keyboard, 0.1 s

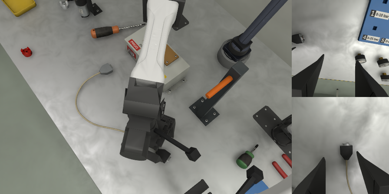R 73 640 96, 18 97 -16, -46 -6 -89, 75. L 166 573 -45, 0 100 0, 57 1 -82, 75. Camera 1487, 2 93 36, 100 -3 0

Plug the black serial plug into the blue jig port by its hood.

R> s1 e1
